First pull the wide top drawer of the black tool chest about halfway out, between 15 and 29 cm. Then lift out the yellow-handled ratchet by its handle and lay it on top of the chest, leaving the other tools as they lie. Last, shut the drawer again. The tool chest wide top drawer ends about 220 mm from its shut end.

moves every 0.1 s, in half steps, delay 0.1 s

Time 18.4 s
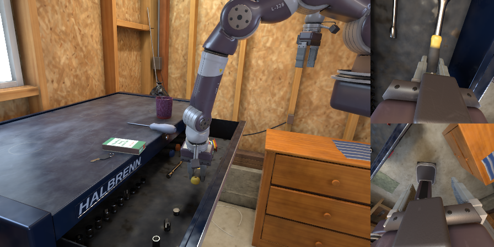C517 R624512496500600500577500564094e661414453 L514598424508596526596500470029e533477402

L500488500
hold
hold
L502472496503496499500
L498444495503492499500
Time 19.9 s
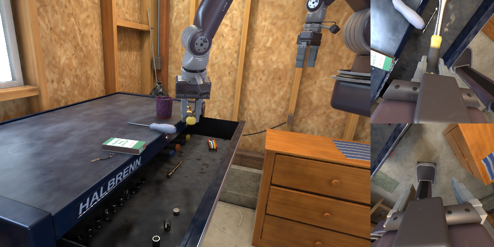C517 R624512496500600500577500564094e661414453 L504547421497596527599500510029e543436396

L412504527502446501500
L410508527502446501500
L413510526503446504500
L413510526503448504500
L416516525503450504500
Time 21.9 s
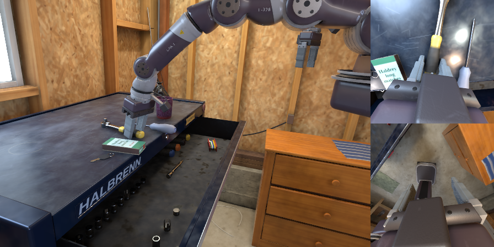C517 R624512496500600500577500564094e661414453 L460567435478596516557500582056e527473407

hold
hold
hold
hold
hold
L515476496501490503500
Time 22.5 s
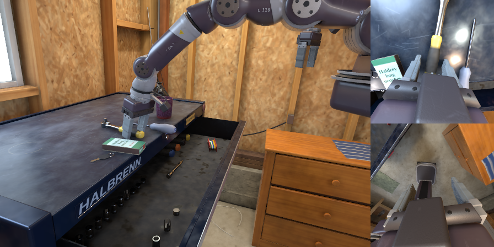C517 R624512496500600500577500564094e661414453 L460568435478596516557500582056e527473407

L528456493501478503500
L543440489501470503500
L559440483501468503500
L580464475502478501500
L597494466500488500500
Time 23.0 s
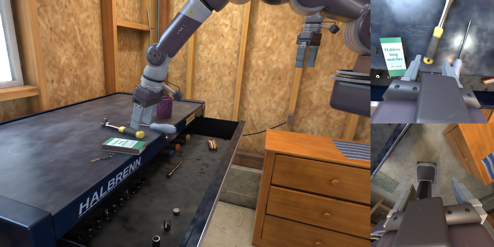C517 R624512496500600500577500564094e661414453 L468557433472595512540500592056e532456408

L609514460499496502500
L613522460501500503500
L616524459
Re499502502 L614524458500500500500e511482496
L616526459502500501500
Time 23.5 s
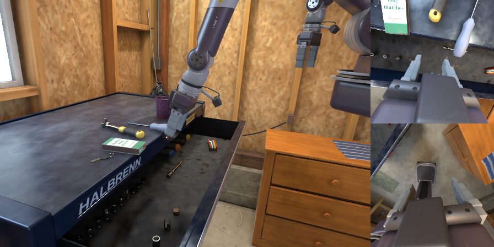C517 R624512496500600500577500564094e661415453 L499561421470595511535500594056e541442405

L613526460501500503500
L616524459
L614524458502500501500
L612526459502500501500
L601530463501500503500
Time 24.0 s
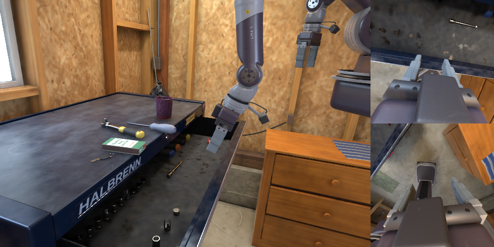C517 R624512496500600500577500564094e661415453 L530568410468594513535499594056e542447405

L573544470
L542558476
L517566482
L500564487
L489544495
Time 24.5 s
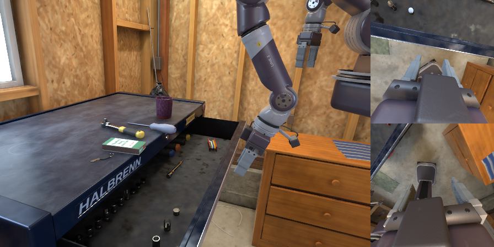C517 R624512496500600500577500564094e661415453 L543583403467593513535500594056e536468403

L485522500
L490508502
hold
L500498500
hold
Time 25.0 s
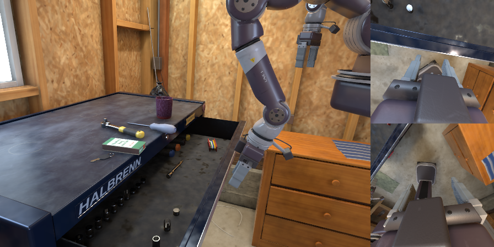C517 R624512496500600500577500564094e661415453 L540588403467593513535500594056e535471402

hold
hold
L497496501
L489494504
L484494506
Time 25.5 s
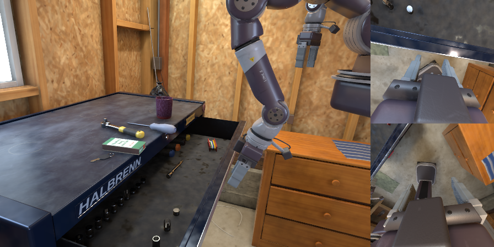C517 R624512496500600500577500564094e661415453 L539588403467593513535500594056e535471402

L484496506
L473498510
L455498516501500503500
L434498522501500507500
L424500526502500510500
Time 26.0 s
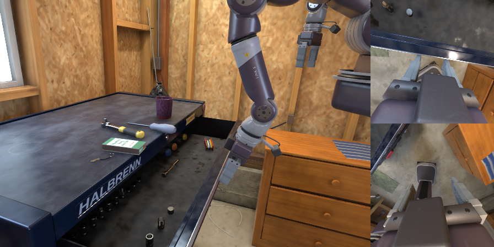C517 R624512496500600500577500564094e661415453 L530588407466593513535500594056e535467404

L413500530505500513500
L410500531507500514500
L413498530506500516500
L418498528504500515500
L426498525505500513500
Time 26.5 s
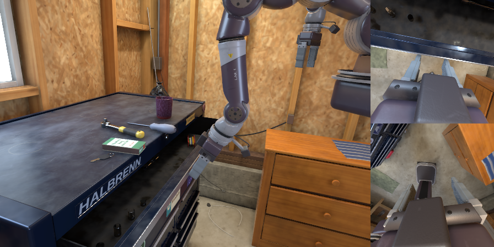C517 R624512496500600500577500564094e661415453 L509588415457589516535500594056e533468405

L434498524504500511500
L442498521503500508500
L450496518
L460498515
L466498511
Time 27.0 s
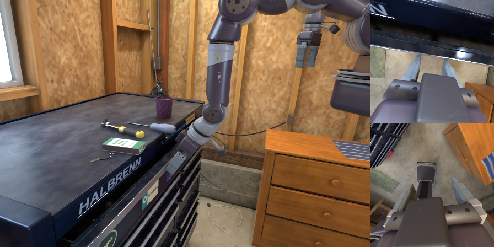C517 R624512496500600500577500564094e661415453 L493589421451585518535500594056e531471406

L473498510
L479496508501500503500
L484496506
L487498505
L492498503
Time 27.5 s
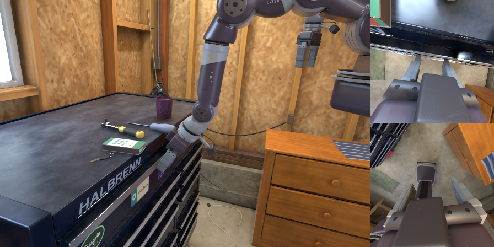C517 R624512496500600500577500564094e661415453 L485588424450585519535500594056e530473407

L495498502
hold
hold
hold
hold
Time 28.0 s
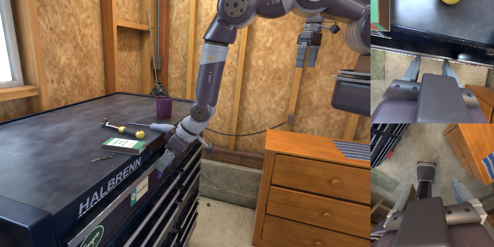C517 R624512496500600500577500564094e661415453 L485589424451585518535500594056e530473407

hold
hold
hold
hold
L511492496
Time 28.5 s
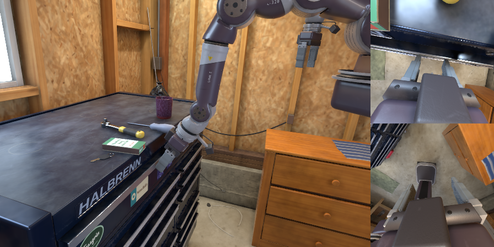C517 R624512496500600500577500564094e661415453 L485589424451585518535500594056e530473407

L529488489501500503505
L553486481500500500500
L565476475500500500514
L570470473
L569464475500500500513
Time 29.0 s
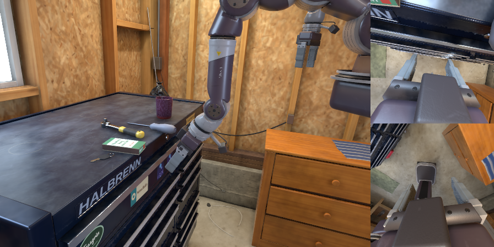C517 R624512496500600500577500564094e661414453 L498584419450585519535500594075e533466405

L566464478
L560468480500500500506
L548474483
L533482487
L519490493
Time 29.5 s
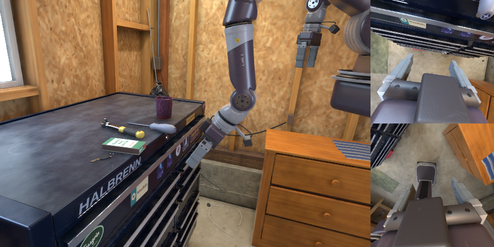C517 R624512496500600500577500564094e661415453 L511577414450585519535500594094e536460404

hold
hold
hold
hold
hold
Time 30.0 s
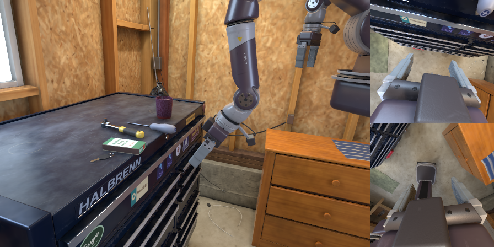C517 R624512496500600500577500564094e661415453 L512576413450585519535500594094e537459404

hold
hold
hold
hold
hold
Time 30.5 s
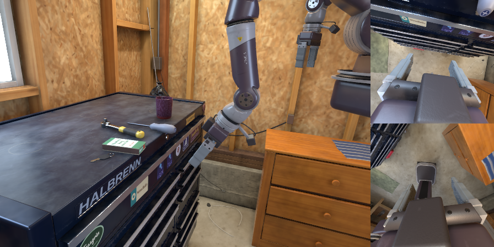C517 R624512496500600500577500564094e661415453 L512576413450585519535500594094e537459404

done
